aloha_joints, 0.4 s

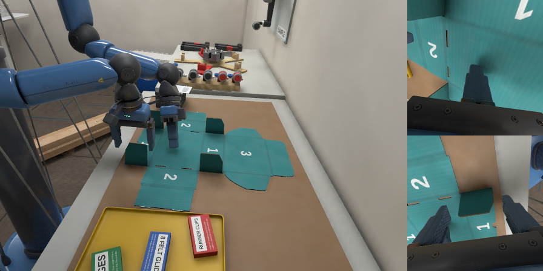R joints -26 -11 108 3 -95 -60, 337 -78 90, 0 6 -100, -100 7 0, 88. L joints -19 0 83 25 -68 9, 440 0 42, 13 -46 -88, 10 89 -45, 0. Torso joints 790. Base. Camera 530 -688 512, 1 85 -53, 100 3 5
[-0.329, 0.001, 1.455, 0.441, -1.187, 0.154, 0.00, -0.453, -0.197, 1.891, 0.050, -1.666, -1.046, 0.94, 0.790, 0.000, 0.000, 0.000]

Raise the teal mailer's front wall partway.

[-0.330, 0.029, 1.342, 0.457, -1.112, 0.117, 0.00, -0.434, -0.177, 1.764, 0.051, -1.563, -1.078, 0.94, 0.790, 0.000, 0.000, 0.001]
